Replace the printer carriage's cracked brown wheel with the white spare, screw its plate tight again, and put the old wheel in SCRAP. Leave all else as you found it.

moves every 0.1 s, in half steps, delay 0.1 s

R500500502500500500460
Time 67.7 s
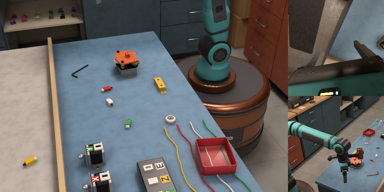C534 R434631622500600500580500440110

R503502496500500500460
R508506485500500500460
R520512463500502500460
R534520437500502500460
R548526413498504500473
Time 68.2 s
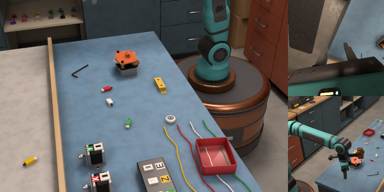C534 R435632619500600501579500439038

R557532396
R561534390498504500500
R562536385
R564536383500504498500
R564536383
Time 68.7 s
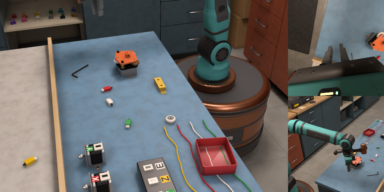C534 R447639597500600501578501437022

R564536383498504500500
R564536383498504500500
R564536383498504500500
R562536383
R555542394498504498500
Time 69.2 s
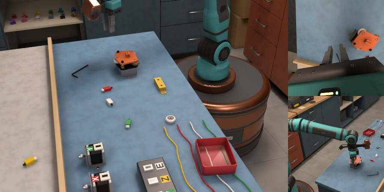C534 R461646573499600501576501435022

R545552412
R533554439498504498500
R520550467
R509534489
R502520498
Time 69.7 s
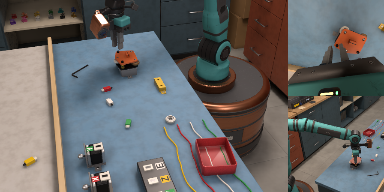C534 R469656558500600500575500434022

hold
hold
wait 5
R499498504
R499498506
hold
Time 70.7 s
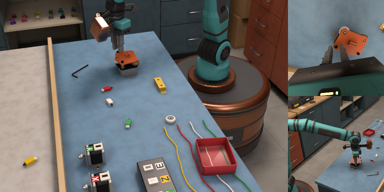C534 R469658558500600500575500434022

hold
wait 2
R500504502
R500508500
R500510498
R500510498
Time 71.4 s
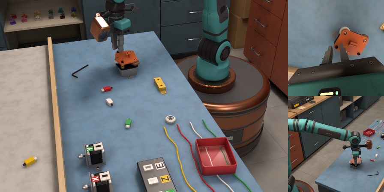C534 R469658558500600500575500434022

R500508500
R498504502500500500478
hold
hold
hold
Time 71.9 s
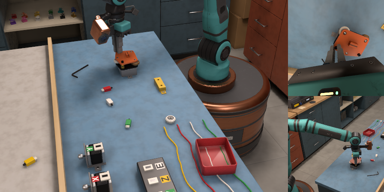C534 R469660558500600500575500434009

R499500504500492500500
R499500504500454500500
R499498504500410502500
R499498504500376502500
R500498504500362500500
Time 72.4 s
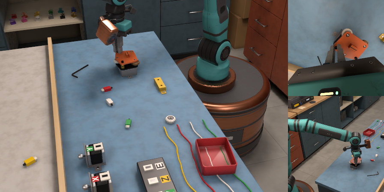C534 R469660558500600500591500458009

R500498502500356498500
R500498502500356498500
R500498502500356498500
R500498502500356498500
R500498502500356500500
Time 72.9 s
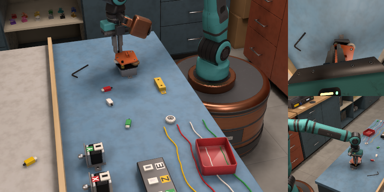C534 R469660558499600500584501555008

R500498504500356500500
R500498504502356500500
R500498504502356500500
R502498504502356500500
R502498504502364500500
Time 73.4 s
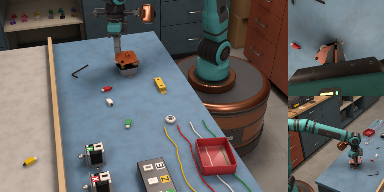C534 R468660558500600499496501600008

R502498504502400500500
hold
hold
hold
hold
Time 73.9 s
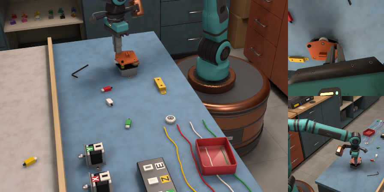C534 R468660557500600499446500584008

hold
R501498506500544500510
R501498506500590498508
R500498504500626498500
R498500502500638498500
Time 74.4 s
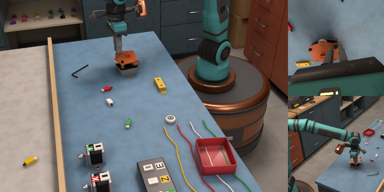C534 R469659558500600500471500596016

R500502502500640498500
R500500502500642500500
R500500502500642500500
R500500502500642500500
R500500504498640500500
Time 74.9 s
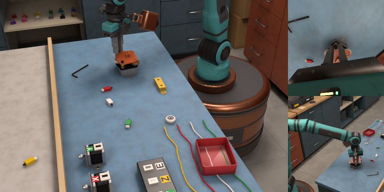C534 R469660558500600501565500576016

R500498504498640500500
R500498504498642500500
R498498502498642500500
R498500502498642500500
R498500502500640500500
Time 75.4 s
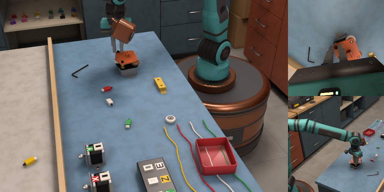C534 R469660558500600500599500486016

R500500504500640500500
R500500502500640500500
R500500502500642502500
R500498502500642502500
R500498502500642500500
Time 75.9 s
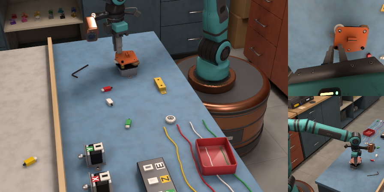C534 R469660558500600500541500409016

R500498504500642500500
R500500504500640500500
R500500502500640500500
R498500502500640500500
R498500502500642500500
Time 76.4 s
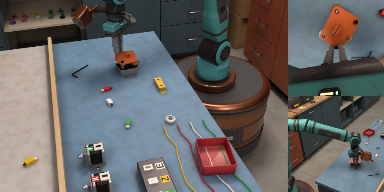C534 R469660558500600499445500416016

R498500502502642500500
R500500502502642500500
R500500502500640500500
R500500502500640500500
R500498502500640498500
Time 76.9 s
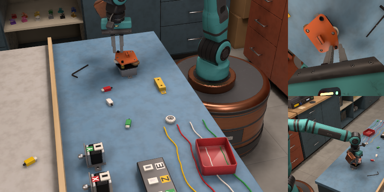C534 R469660558499600500400499501016

R498498502500614498500
R498500502500570498500
hold
R500500504500510500500
hold
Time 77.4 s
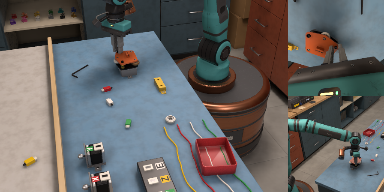C534 R469660558500600500419500558016

hold
hold
R498500502500500500484
hold
hold
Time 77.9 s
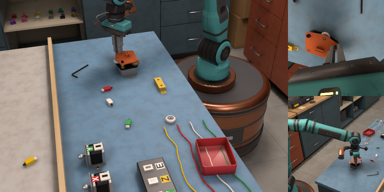C534 R469660558500600500419500559009

hold
R498498502500490500500
R498498502500450500500
R498498502500408500500
R498498502498376500500
R498498502498362500500
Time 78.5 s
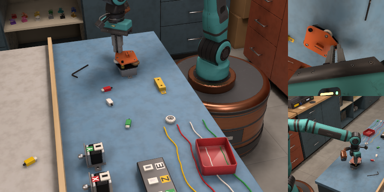C534 R469660558500600500405500532009

R498498502498358500500
R500498502500358502500
R500498502498360502500
R500498502498360502500
R500498502498360500500
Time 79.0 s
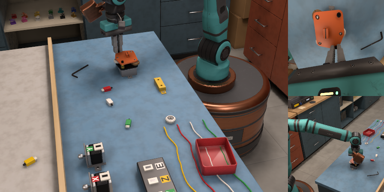C534 R469660558500600500422500437009

R500498504498358500500
R500498504500358500500
R502498504500358500500
R502498504500358500500
R502498504500358498500
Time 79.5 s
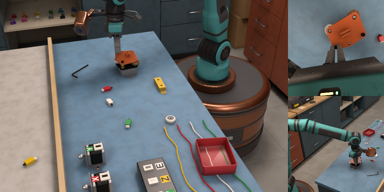C534 R468660558499600500512500401009

R502498504500358498500
R503498506500360498500
R501498506500360498500
R501498506500360498500
R501498506502358498500
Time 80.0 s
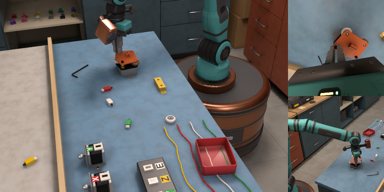C534 R469660557499600499590501457009

R501498506502358498500
R501498506502358500500
R501498506502358500500
R499498506502358500500
R499498506502358500500
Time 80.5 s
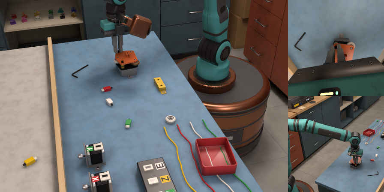C534 R469660557499600499585501553009

R499498506502360500500
R499498506502360500500
R499498506502360502500
R499498504502358502500
R499498504502360502500
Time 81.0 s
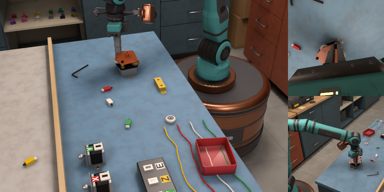C534 R469660558500600499501501600009

R499498504502390502500
R499498504502434502500
hold
hold
hold
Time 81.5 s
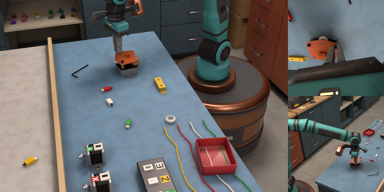C534 R469659558500600500445500583009

hold
R499498504500546500510
R499498504500590500507
R499498504500626500500
R500500502500638500500
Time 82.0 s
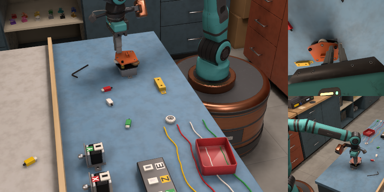C534 R469659558500600500470500595016

R500500502498642500500
R500500502498642500500
R498500502498642500500
R498500502498642500500
R498500502498642500500
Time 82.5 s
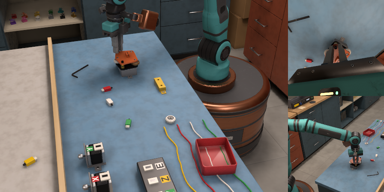C534 R469659558500600500564500577016

R500498504498640500500
R500498504498640500500
R500498502498640500500
R500500502498642500500
R500500502500642500500
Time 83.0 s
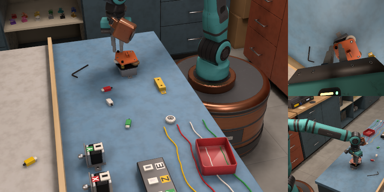C534 R469659558500600500599500487016

R500500502500642500500
R500500502500642500500
R500500502500642500500
R500500504500642500500
R499498504500640502500
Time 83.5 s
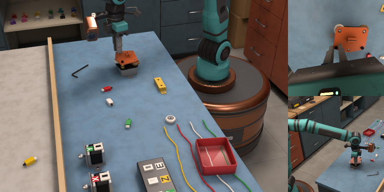C534 R469659558501600500541500409016

R499498504500640502500
R500498502500640502500
R500500502500642500500
R500500502500642500500
R498500502500642500500
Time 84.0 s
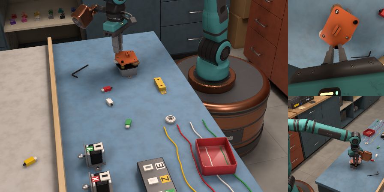C534 R469659558500600500446500416016

R500500502500642500500
R500500502500642500500
R500500502500642498500
R498500502500642498500
R498500502500640498500
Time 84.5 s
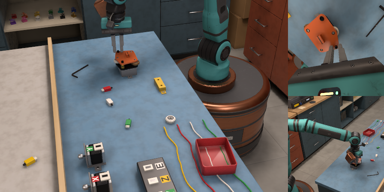C534 R469659558500600500400500502016

R498498502500612498500
R500498502500570500500
hold
R500500504
hold
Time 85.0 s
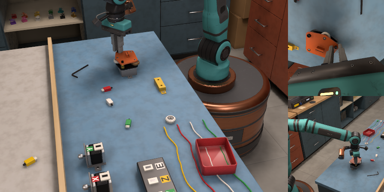C534 R469659558499600500419500558016

hold
R500500502500500498484
hold
hold
R498502502
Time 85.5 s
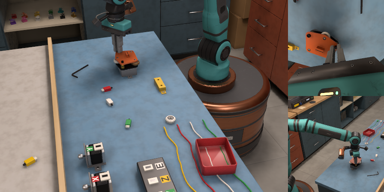C534 R469659558500600500419500559009

hold
hold
R498502502500490500500
R498502502500450500500
R498502502500408502500
R498502502498376502500
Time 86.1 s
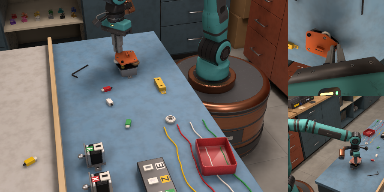C534 R469659558501600500415500553009

R498502502498364502500
R498502502498358500500
R500500502500358500500
R500500502500356502500
R500500502498358502500
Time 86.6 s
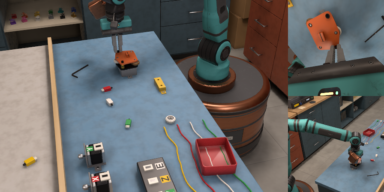C534 R469659558501600500407501464008

R500500502498358500500
R500500502498358500500
R500500502498358500500
R500500504498358500500
R500500504500358498500
